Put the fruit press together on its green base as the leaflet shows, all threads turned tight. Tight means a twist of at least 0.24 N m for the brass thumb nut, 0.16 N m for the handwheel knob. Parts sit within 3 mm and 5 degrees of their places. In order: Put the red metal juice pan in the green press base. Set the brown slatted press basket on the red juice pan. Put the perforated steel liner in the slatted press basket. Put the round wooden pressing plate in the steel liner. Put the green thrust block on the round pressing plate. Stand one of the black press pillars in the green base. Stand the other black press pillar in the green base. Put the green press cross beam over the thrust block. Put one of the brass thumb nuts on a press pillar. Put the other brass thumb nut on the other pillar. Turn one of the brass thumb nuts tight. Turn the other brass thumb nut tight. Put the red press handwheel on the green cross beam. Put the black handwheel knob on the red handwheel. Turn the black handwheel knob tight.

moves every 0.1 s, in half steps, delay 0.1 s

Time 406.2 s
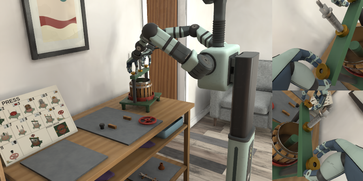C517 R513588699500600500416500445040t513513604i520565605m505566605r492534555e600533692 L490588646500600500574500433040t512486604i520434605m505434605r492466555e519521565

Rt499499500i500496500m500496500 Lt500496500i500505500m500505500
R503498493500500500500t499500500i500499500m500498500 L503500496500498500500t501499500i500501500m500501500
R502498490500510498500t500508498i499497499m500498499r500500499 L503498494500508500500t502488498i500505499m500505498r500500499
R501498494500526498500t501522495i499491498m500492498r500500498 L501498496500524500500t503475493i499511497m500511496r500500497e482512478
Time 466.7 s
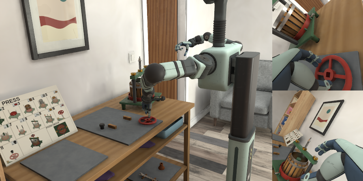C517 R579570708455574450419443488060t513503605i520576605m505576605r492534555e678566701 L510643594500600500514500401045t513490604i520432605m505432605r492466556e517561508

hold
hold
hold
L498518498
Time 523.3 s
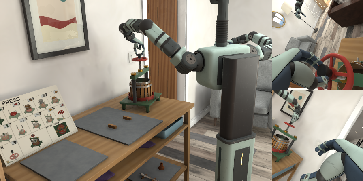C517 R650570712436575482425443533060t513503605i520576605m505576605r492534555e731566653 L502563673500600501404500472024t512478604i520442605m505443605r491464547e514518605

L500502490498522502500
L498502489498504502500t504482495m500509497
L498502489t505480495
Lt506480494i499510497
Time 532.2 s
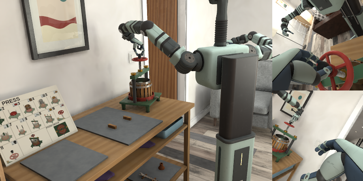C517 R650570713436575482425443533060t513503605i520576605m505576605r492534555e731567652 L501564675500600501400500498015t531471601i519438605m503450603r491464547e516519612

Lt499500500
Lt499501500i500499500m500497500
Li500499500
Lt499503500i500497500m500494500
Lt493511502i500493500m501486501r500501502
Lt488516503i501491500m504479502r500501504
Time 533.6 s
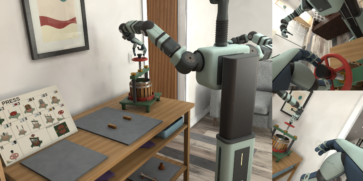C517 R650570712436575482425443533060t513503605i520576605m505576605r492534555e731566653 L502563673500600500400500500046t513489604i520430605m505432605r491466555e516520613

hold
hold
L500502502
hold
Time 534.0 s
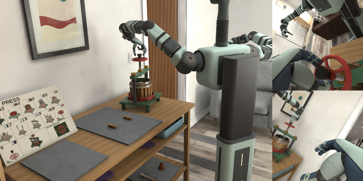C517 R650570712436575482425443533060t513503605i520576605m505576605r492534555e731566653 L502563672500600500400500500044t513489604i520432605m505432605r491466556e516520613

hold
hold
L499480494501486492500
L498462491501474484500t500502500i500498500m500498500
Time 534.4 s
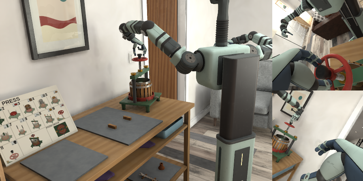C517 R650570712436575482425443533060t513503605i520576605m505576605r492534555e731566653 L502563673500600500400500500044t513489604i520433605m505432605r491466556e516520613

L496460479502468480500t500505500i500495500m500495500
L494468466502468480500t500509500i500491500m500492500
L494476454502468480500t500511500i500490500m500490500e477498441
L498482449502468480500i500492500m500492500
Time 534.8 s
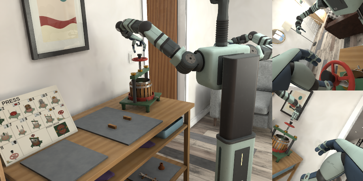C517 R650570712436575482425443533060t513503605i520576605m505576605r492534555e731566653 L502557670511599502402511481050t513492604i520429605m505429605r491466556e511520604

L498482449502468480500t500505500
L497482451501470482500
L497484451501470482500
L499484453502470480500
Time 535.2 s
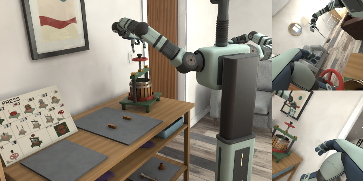C517 R650570712436575482425443533060t513503605i520576605m505576605r492534555e731566653 L502552659526596508414527457069t513502604i520420606m505420605r491466556e506521588

L499484453502470478500
L498484455502470478500e478546445
L498484457502470480500e475554463
L500484457500470480500e473564468
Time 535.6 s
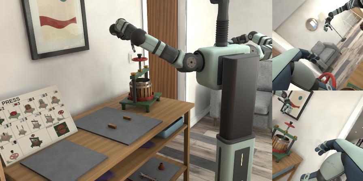C517 R650570712436575482425443533060t513503605i520576605m505576605r492534555e731566653 L502549650539591517431541440070t513502604i520420606m505420605r491466556e501530572

L500484457500470480500e474576465
L500484455500470478500e478584463
L500484455502472478500e486580467
L500484457502470478500e491580470
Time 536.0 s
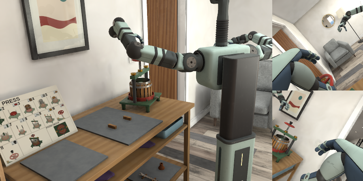C517 R650570712436575482425443533060t513503605i520576605m505576605r492534555e731566653 L502546642547584527453550427070t513502604i520420606m505420605r491466556e496546564

L502482460502470480500
L501484462502472480500
L503488476502484488500
hold
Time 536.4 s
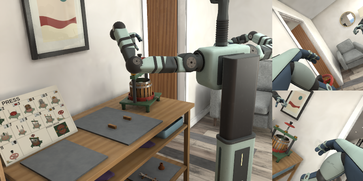C517 R650570712436575482425443533060t513503605i520576605m505576605r492534555e731566653 L502543633553575539478556420070t513502604i520420606m505420605r491466556e495562558

L502498498500500500500
hold
hold
hold
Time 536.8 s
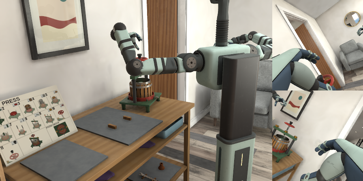C517 R650570712436575482425443533060t513503605i520576605m505576605r492534555e731566653 L502542633553574540481557420070t513502604i520420606m505420605r491466556e495564558

hold
hold
hold
hold
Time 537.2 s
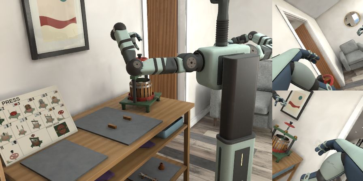C517 R650570712436575482425443533060t513503605i520576605m505576605r492534555e731566653 L502542632553574540481557420070t513502604i520420606m505420605r491466556e495564558

L500500498
hold
hold
hold
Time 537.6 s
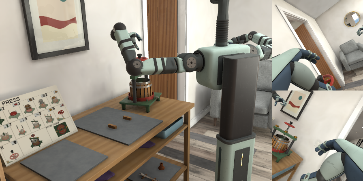C517 R650570712436575482425443533060t513503605i520576605m505576605r492534555e731566653 L502542633553574540481557420070t513502604i520420606m505420605r491466556e495564558

done
